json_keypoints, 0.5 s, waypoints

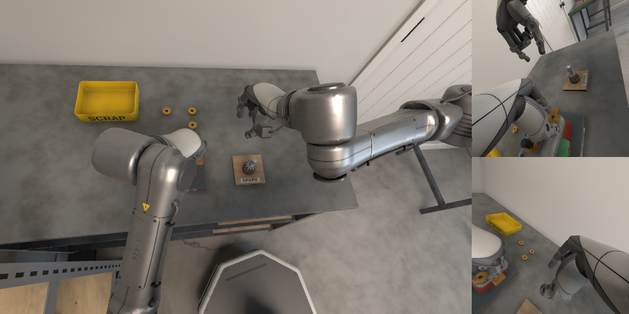R 572 28 1049, 3 17 -98, 100 -1 3, 22, tips 14 24 134, 17 78 135, 7 47 80, -11 43 71. L 542 167 957, 0 0 -100, -51 86 0, 11, tips 15 -30 134, 17 -68 136, 7 -47 80, -11 -44 71. Base. Camera 329 208 1506, 33 -26 -91, -33 -93 15
{"right": {"points": [568.0, 7.5, 1166.7, 551.1, 28.1, 1047.8, 593.3, 27.6, 1049.2], "thumb": [14.2, 24.0, 134.2], "index": [16.6, 78.0, 135.4], "middle": [6.9, 46.9, 80.1], "ring": [-10.8, 43.4, 71.4]}, "left": {"points": [542.0, 166.9, 1077.4, 534.0, 179.9, 957.4, 549.8, 153.3, 957.4], "thumb": [15.2, -30.5, 134.4], "index": [16.5, -68.4, 135.8], "middle": [6.5, -46.8, 79.8], "ring": [-10.7, -43.6, 70.9]}, "base": [0.0, 0.0, 0.000]}

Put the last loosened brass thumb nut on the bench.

{"right": {"points": [568.1, 7.5, 1166.6, 551.3, 28.2, 1047.7, 593.3, 27.7, 1049.1], "index": [16.5, 77.9, 135.4], "middle": [6.8, 47.1, 80.0], "ring": [-10.8, 43.3, 71.5]}, "left": {"points": [541.5, 167.2, 1083.8, 536.3, 175.4, 963.8, 546.5, 158.2, 963.8], "thumb": [16.3, -47.0, 129.0], "index": [18.5, -52.2, 130.2], "middle": [6.6, -47.0, 73.9], "ring": [-10.7, -43.6, 65.6]}, "base": [0.1, 0.1, 0.000]}
